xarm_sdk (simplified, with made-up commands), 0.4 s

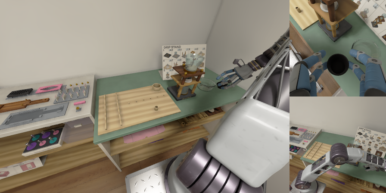R 663 -486 945, 37 42 -83, 76 -65 1, 60, tips 18 -37 147, 18 38 146, -18 31 148, -18 -31 148. Head -18 43. Camera 315 164 1313, 70 -23 -68, -31 -95 0
arm.set_servo_cartesian([663.3, -485.6, 945.2, 179.4, -34.1, 50.0])
arm.set_gripper_position(402)
arm.move_thumb(18.5, -37.5, 147.0)
arm.move_index(18.4, 38.2, 146.5)
arm.move_middle(-18.4, 31.1, 148.0)
arm.move_ring(-18.4, -30.7, 147.9)
head.move(-18.1, 42.7)

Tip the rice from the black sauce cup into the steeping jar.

arm.set_servo_cartesian([662.1, -486.4, 877.0, 179.4, -50.4, 50.1])
arm.set_gripper_position(400)
arm.move_thumb(18.5, -37.3, 147.0)
arm.move_index(18.4, 37.9, 146.4)
arm.move_middle(-18.4, 20.7, 146.3)
arm.move_ring(-18.4, -20.5, 146.2)
head.move(-18.3, 42.6)
